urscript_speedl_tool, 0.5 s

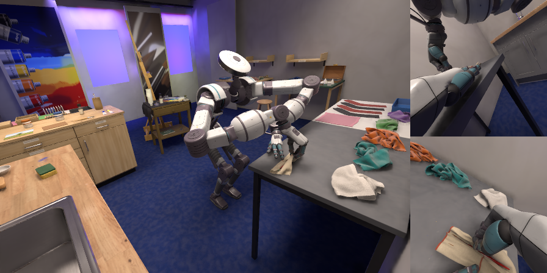R 446 547 900, 0 99 17, 69 13 -71, 0, tips 21 48 154, 31 61 155, 6 61 155. L 397 662 1036, -7 90 -42, 15 43 89, 35, tips 73 -128 92, 38 -177 119, 6 -190 125. Base. Camera 1407, -3 41 91, 100 8 0

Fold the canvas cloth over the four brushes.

speedl(in_tool([0.002, -0.025, 0.002, 0.00, 0.00, 0.00]), a=5) # right
rq_move(255) # right
set_thumb([0.000, 0.000, 0.000]) # right
set_index([0.000, 0.000, 0.000]) # right
set_middle([0.000, 0.000, 0.000]) # right
speedl(in_tool([0.000, 0.000, 0.000, 0.00, 0.00, 0.00]), a=5) # left
rq_move(181) # left
set_thumb([0.000, 0.000, 0.000]) # left
set_index([0.000, 0.000, 0.000]) # left
set_middle([0.000, 0.000, 0.000]) # left
set_base([0.000, 0.000, 0.000])
